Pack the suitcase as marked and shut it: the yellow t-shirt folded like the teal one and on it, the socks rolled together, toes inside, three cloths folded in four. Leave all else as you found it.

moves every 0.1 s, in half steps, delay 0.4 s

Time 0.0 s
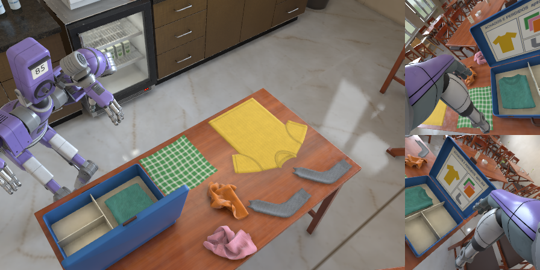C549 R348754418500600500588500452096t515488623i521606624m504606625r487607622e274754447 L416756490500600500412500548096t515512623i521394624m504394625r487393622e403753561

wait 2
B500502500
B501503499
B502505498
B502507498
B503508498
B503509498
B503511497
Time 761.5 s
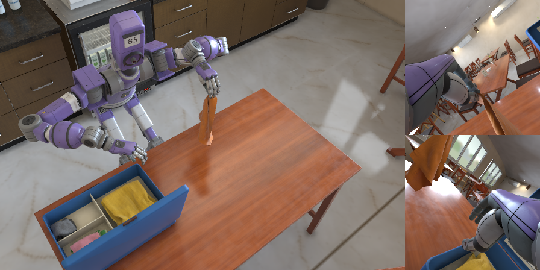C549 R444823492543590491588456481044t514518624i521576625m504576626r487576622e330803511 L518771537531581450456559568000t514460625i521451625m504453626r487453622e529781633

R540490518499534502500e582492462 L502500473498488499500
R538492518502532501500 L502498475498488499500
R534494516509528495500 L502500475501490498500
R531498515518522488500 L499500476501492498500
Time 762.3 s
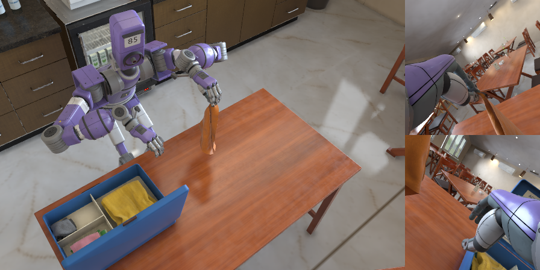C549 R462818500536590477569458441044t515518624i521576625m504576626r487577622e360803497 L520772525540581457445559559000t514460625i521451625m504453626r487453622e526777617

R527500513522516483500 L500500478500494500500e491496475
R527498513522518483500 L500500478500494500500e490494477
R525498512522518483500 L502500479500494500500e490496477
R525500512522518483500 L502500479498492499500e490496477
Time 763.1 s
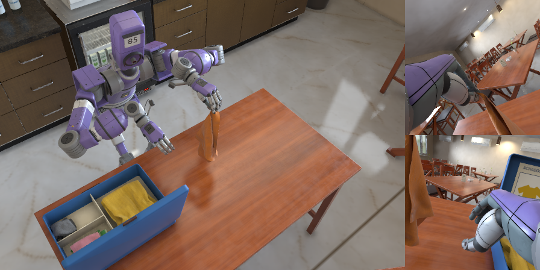C549 R475817506555584495539469413044t515518624i521576625m504576626r487577622e376809495 L521771515544581462439559553000t514460625i521451625m504453625r487453622e522774607

R521502511522516483500e525510502 L500500483500492500500
R520502510522516483500 L500500483500492500500
R517502511522518483500 L500500485500494500500
R517502511522518483500 L502498486500494500500
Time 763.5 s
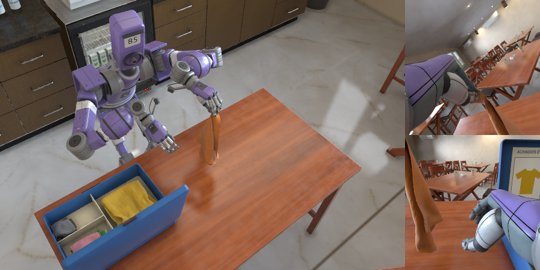C549 R480817509564577501524481405044t515518624i521576625m504576626r487577622e383812495 L521771511546581464436559550000t514460625i521451625m504453625r487453622e519773602

R517500511522518483500 L501500487500492500500
R513502510521516485500 L498500488498492499500
R510502508516514487500 L498500488
R507502505513510490500 L500500494501498498500
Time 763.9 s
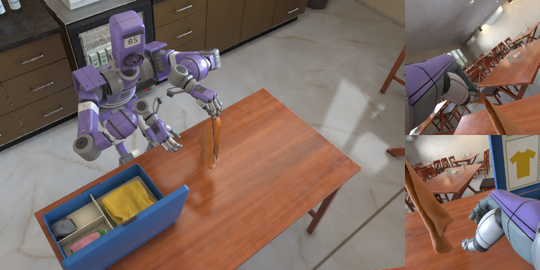C549 R485817512574567504510496401044t515518624i521576625m504576626r487577622e389815497 L521772508548581466434559546000t515459625i521451625m504453625r487453622e517772597

L501500498
L501500498500498500500
hold
L500500500
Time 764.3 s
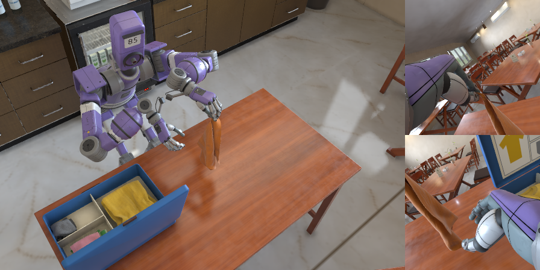C549 R487817513581559504499508400044t515518624i521576625m504576626r487577622e393819498 L521771505549581468432559543000t515459625i522451625m504453625r487453622e515772595

hold
hold
hold
hold
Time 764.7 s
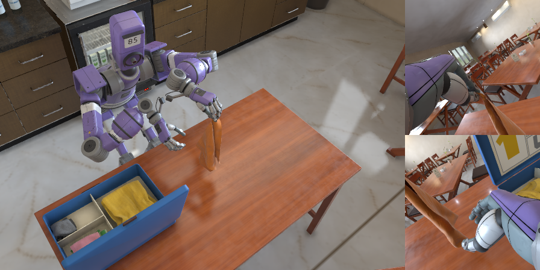C549 R488817514582557505498511401044t515518624i521576625m504576626r487577622e394820498 L521771505550581469431559542000t515459625i522451625m504453625r487453622e514772594

hold
R509502499t500504500i500497500m500496500r500497500
R519504497t501504500i500498500m500499500r500496500
R526508493t501509499i500496499m500498499 L500500500
R530510490t500501500i500499500m500499500e516498504
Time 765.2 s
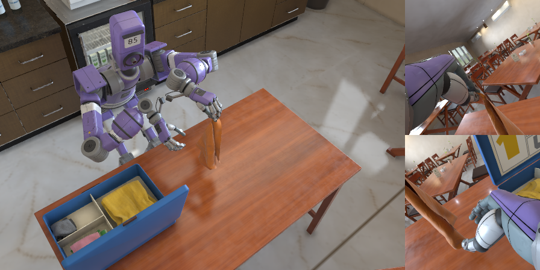C549 R488817514582557505498511401044t515518624i521576625m504576626r487577622e394819498 L521771505550581469431559543000t515459625i522451625m504453625r487453622e514771594

R532508491t500503500i500498500m500497500e517496505
R533508494t500497500m500499500
R533510494t500498500i500499500m500499500
R532510491
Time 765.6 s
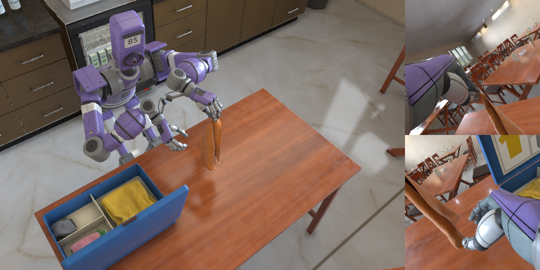C549 R492819513582557505498511401035t515523624i521573625m504574625r487573622e397820499 L521771505550581469431559543000t515459625i522451625m504453625r487453622e514771594

R532510491
R531508493
R526506493
R517506494
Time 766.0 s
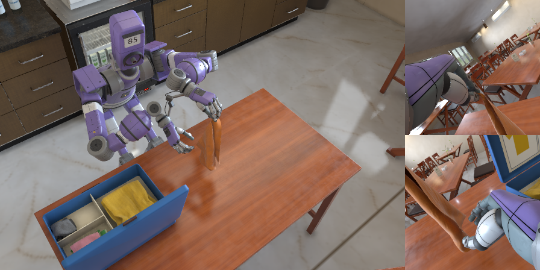C549 R500821511582557505498511401036t515522624i521572625m504572625r487573622e401820500 L521771505550581469431559543000t515459625i522451625m504453625r487453622e514771594

hold
R502500501
hold
hold
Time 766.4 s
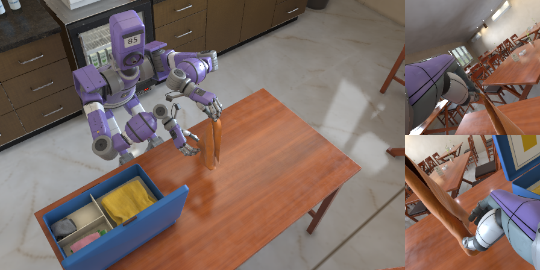C549 R506822509582557505498511401036t515521624i521572625m504572625r487573622e405821502 L521771505550581469431559543000t515459625i522451625m504453625r487453622e514771594

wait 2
Rt500503500i500497500m500496500r500496500
Rt500504500i500496500m500495500r500495500
Ri500496500m500495500r500495500
Rt500503500i500496500m500495500r500495500
Rt500503500i500496500m500495500r500495500
Rt500503500i500496500m500495500r500495500
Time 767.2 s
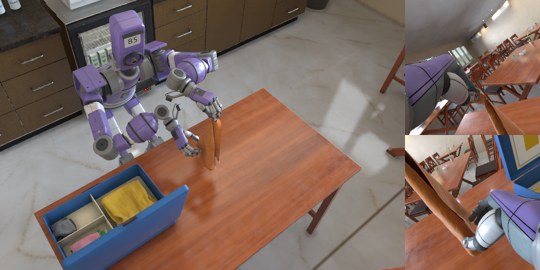C549 R506822509582557505498511401033t515523624i521571625m504570625r487571622e405821502 L521771505550581469431559543000t515459625i522451625m504453625r487453622e514771594

Rt500503500i500496500m500495500r500495500
Rt500503500i500496500m500495500r500495500
Rt500504500i500496500m500495500r500495500
Ri500496500m500495500r500495500
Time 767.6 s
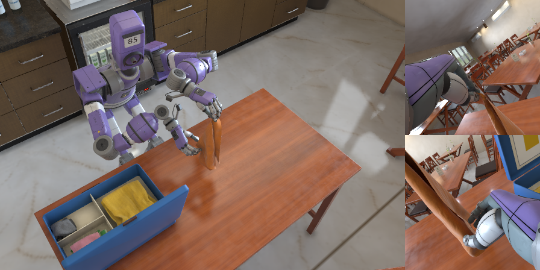C549 R506822509582557505498511401024t515527624i521566625m504564625r487564622e405821502 L521771505550581469431559543000t515459625i522451625m504453625r487453622e514771594

Rt500504500i500496500m500495500r500495500
Rt500504500i500496500m500495500r500495500
Rt500504500i500495500m500495500r500495500
Rt499504500i500495500
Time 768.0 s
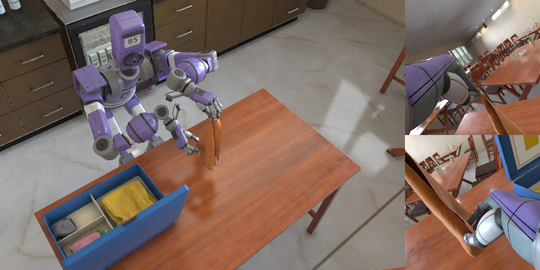C549 R506822509582557505498511401014t515530624i521561625m504558625r487558622e405821502 L521771505550581469431559543000t515459625i522451625m504453625r487453622e514771594

Rt499504500i500495500m500495500r500495500
Rt500504500i500495500m500495500r500495500
Rt500504500i500495499
Rt500505500i500495499
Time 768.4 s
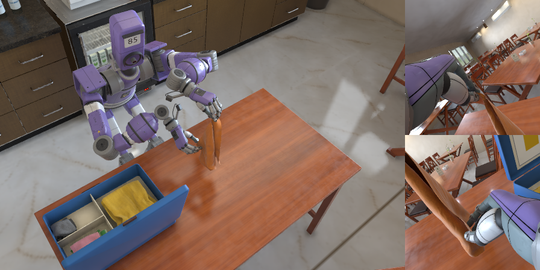C549 R506822509582557505498511401004t516535624i521556625m504552626r487552622e405821502 L521771505550581469431559543000t515459625i522451625m504453625r487453622e514771594

Rt500506500i500495499
Rt500507500
Rt500506498i499496499m500497498
Rt501512496i499494498m500496498
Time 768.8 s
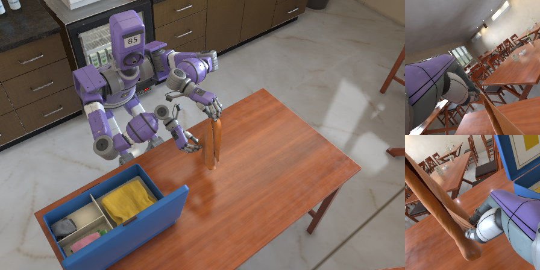C549 R506822509582557505498511401000t515537625i521551626m504548626r487547622e405821502 L521771505550581469431559543000t515459625i522451625m504453625r487453622e514771594

Rt501516494i499491497m500494497
hold
hold
hold
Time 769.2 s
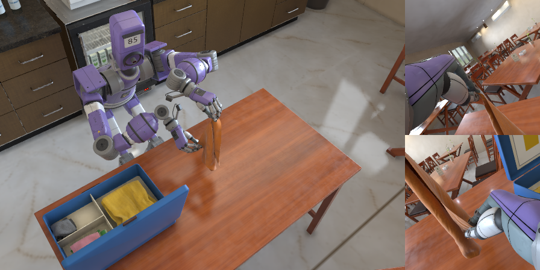C549 R506822509582557505498511401000t515538626i521551626m504548626r487547622e405821502 L521771505550581469431559543000t515459625i522451625m504453625r487453622e514771594

hold
hold
hold
hold
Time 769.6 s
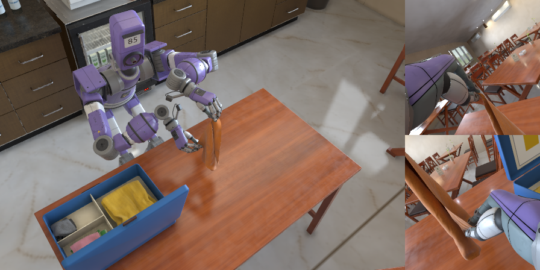C549 R506822509582557505498511401000t515539625i522550626m503547626r487547622e405821502 L521771505550581469431559543000t515459625i522451625m504453625r487453622e514771594

hold
hold
hold
hold
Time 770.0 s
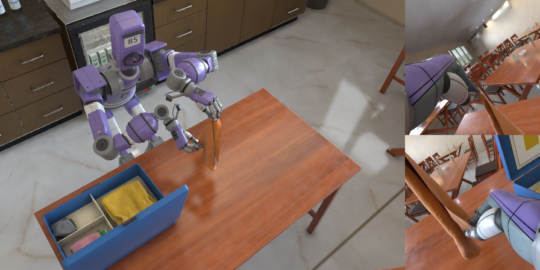C549 R506822509582557505498511401000t515539625i522550626m503547626r487547622e405821502 L521771505550581469431559543000t515459625i522451625m504453625r487453622e514771594

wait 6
R495498496497498501500 L502500501502502501500
R490498492496496505500 L502500501502504501500
R487496488493494506500e484484491 L502500501501504503500
R486494486493494506500 L503500503501506503500
R484492485493494508500 L505500504503506503500
R483492484492492510500 L505500504503506503500
R481490482490490509500 L506500502504506501500
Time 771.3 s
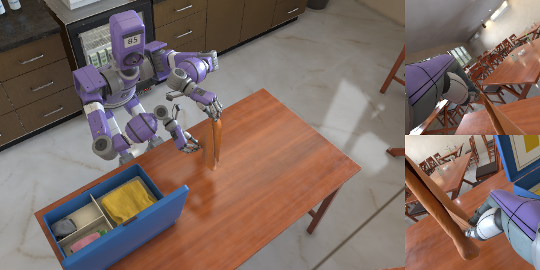C549 R505822508581559505500509400000t515539625i522550626m503547626r487547622e403819501 L521771505549581469432558544000t515459625i522451625m504453625r487453622e515771595

R480488481490490509500 L506500502504508501500
R480486481489490511500 L505500504503508503500
R479484478488490513500 L507500505503508503500
R479482477488490513500 L505502504503510503500
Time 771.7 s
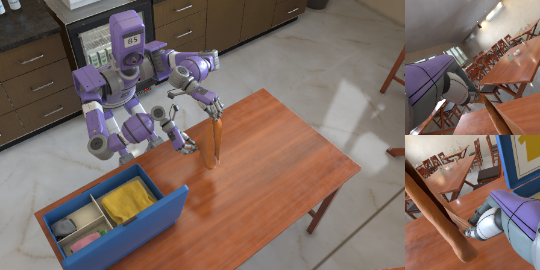C549 R502821505577563506504504400000t515539625i522550626m503547626r487547622e400817499 L522771506546583468433556548000t515459625i522451625m504453625r487453622e516772596

R477480476487488512500e471472491 L505502504503510503500
R479480477487486512500 L507502505505510504500
R479476477486488514500 L507502505505510504500
R480474475486488514500 L507502505505510504500
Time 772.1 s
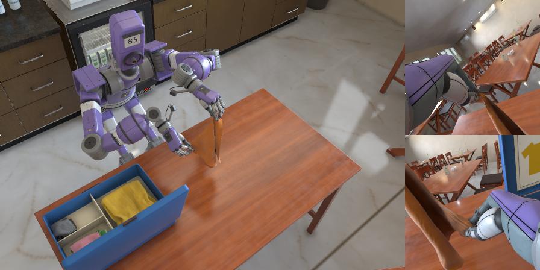C549 R497818501571570506512496401000t515539625i522550626m503547626r487547622e394814497 L523772507543584468435554553000t514459625i522451625m504453625r487453622e518773599

R482474475486486514500 L509504506505510504500
R482472475486486514500 L509506504505512504500e508502516
R484472476486486514500 L507508503505512504500
R486472477486486514500 L507510505504510506500
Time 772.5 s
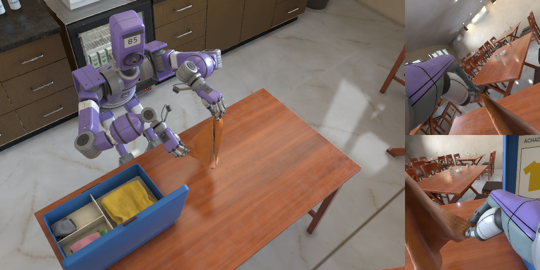C549 R492814496564577504522487403000t515539625i522550626m503547626r487547622e389808496 L524772507538587467438550560000t514459625i521451625m504453626r487453622e520774601

R487474480486488514500 L507512505504510506500
R490472481486488514500 L509512506505510504500
R492472482485486516500 L509514506503512503500
R494474483486486514500 L507516505503512503500
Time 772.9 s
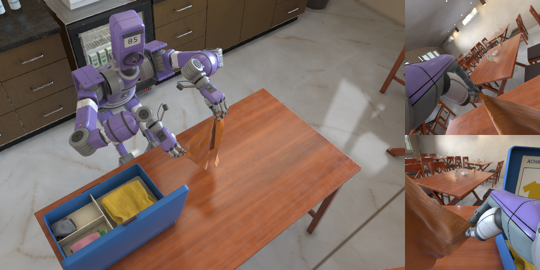C549 R488808489554584501535479409000t515540625i522550626m503547626r487547622e384802495 L526774509532589468442545568000t514459625i521451625m504452626r487453622e522775605

R496476483487488512500 L507516503505510504500
R498476484486488514500 L507518503505510504500
R499478487487488512500 L505518504505510504500
R502480490487488512500 L505520504505508504500
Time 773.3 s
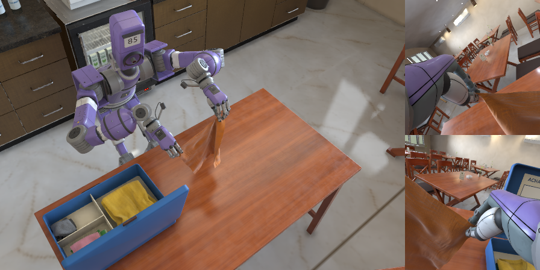C549 R485802485545589497545474415000t514540625i522550626m503547626r487547622e384798495 L527776510527591468446542573000t514459624i521451625m504452626r487453622e523777607

R502480490488490513500 L507520503503508503500
R504482491489490511500e509478504 L507522503503508503500
R505486493490490509500e506478502 L505520504504508501500
R504488495490492509500e507486503 L503520503504508501500
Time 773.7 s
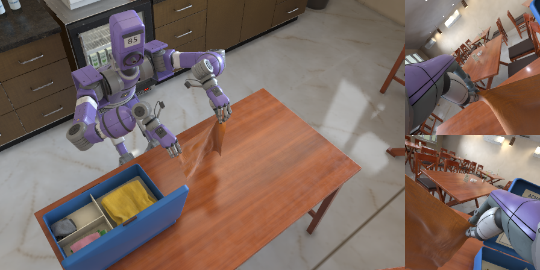C549 R484797481536593491557470423000t514540625i522550626m503547626r487547622e385793496 L528781511521593469451537579000t514459624i521451625m504452626r487453622e525781609

R504488495490492509500 L504520501503506503500
R506490496491492507500 L506518502503506503500
R506494496493494506500 L504518501501506503500
R505496498493494506500 L504516501502504501500
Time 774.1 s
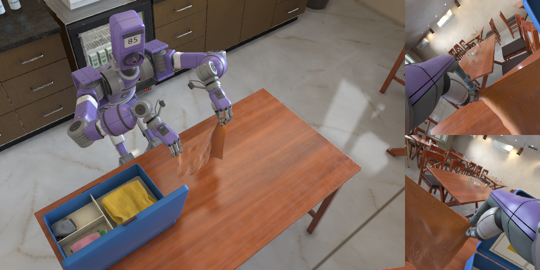C549 R485793479529594486565469431000t514540625i522550626m503547626r487547622e387789497 L530786511517594471455534583000t514459624i521451625m504452626r487453622e527784611

R504496500496496505500 L503514503502504501500
R503498499497498503500
L500502500
R498500499500500500500
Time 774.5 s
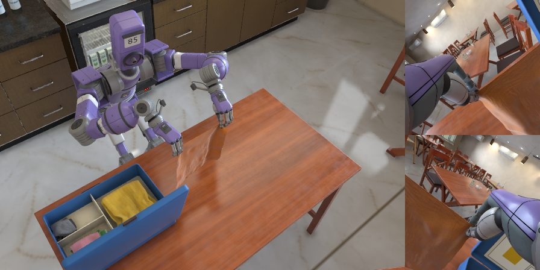C549 R486791478525595481570469436000t514540625i522550626m503547626r487547622e389787497 L530790512514595471458532585000t514459624i521451625m504452626r487453622e528786612

hold
hold
hold
hold
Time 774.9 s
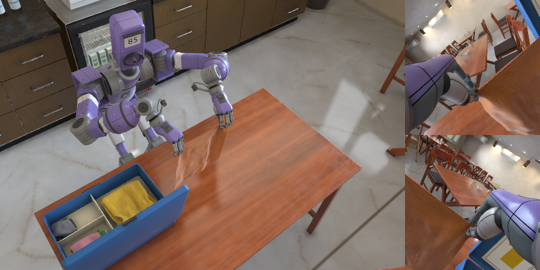C549 R487791478524595479572469438000t514540625i522550626m503548626r487547622e390787497 L531791512513595472459531586000t513459624i521451625m504452626r487453622e528787613

L501500498
hold
hold
hold
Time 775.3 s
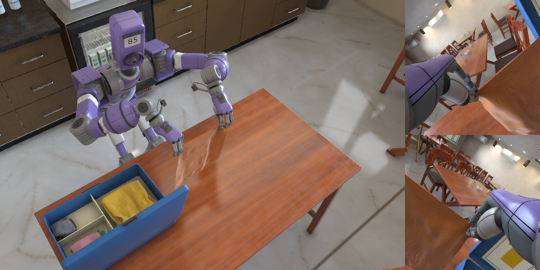C549 R486791478524595480572469438000t514540625i522550626m503547626r487547622e390787497 L531791512513595472459531586000t513459624i521451625m504452626r487453622e528787613

hold
hold
hold
hold
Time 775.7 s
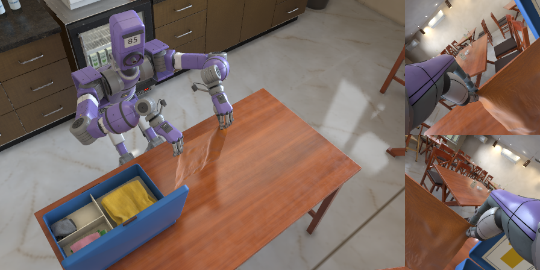C549 R486791478524595480572469438000t514540625i522550626m503547626r487547622e390787497 L531791512513595472459531586000t514459624i521451625m504452626r487453622e528787613

hold
hold
hold
hold
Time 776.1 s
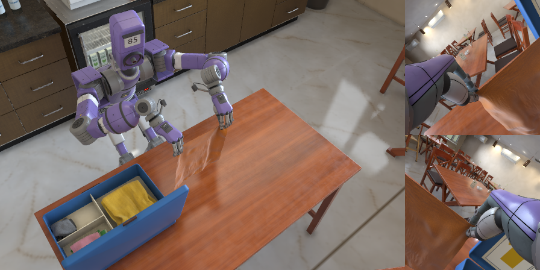C549 R486791478524595480572469438000t514540625i522550626m503547626r487547622e390787497 L531791512513595472459531586000t513459624i521451625m504452626r487453622e528787613

hold
hold
hold
hold
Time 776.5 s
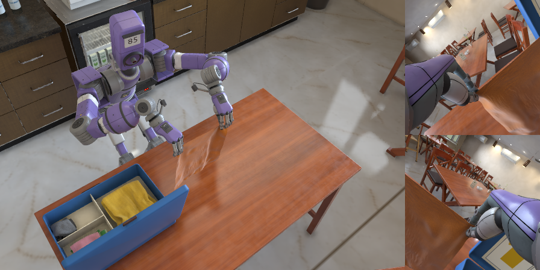C549 R486791478524595480572469438000t514540625i522550626m503547626r487547622e390787497 L531791512513595472459531586000t514459624i521451625m504452626r487453622e528787613

hold
R500514500502498501500 L500514500502502501500e501500507
R500528500501496503500 L499528502
R497538501503496503500 L497538503504504501500
R493542506503496503500 L495542507506504502500
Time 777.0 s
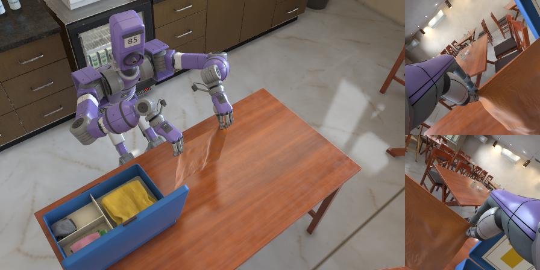C549 R486791478524595480572469438000t514540625i522550626m503547626r487547622e390787497 L531791512513595472459531586000t513459624i521451625m504452626r487453622e528787613

R491540511503496503500 L493540512506504502500
R487536516504498506500 L487534516506502502500
R482530523506500507500e484506498 L482532523507500505500
R477526530506500507500e479500498 L477528530507500505500
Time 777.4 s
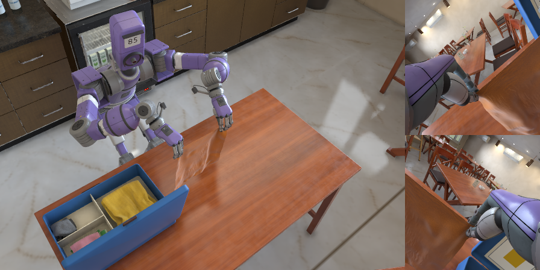C549 R486797479522596482574471439000t514540625i523550626m503548626r487547622e388791496 L530798512512596474461529587000t513459624i521451625m504452626r487453622e529789615

R476524533504500506500 L474524533507502503500
R476522533504500506500 L476520533507500503500
R476518533506500507500 L476518533507500503500
R473518534506500507500 L473518534507500503500
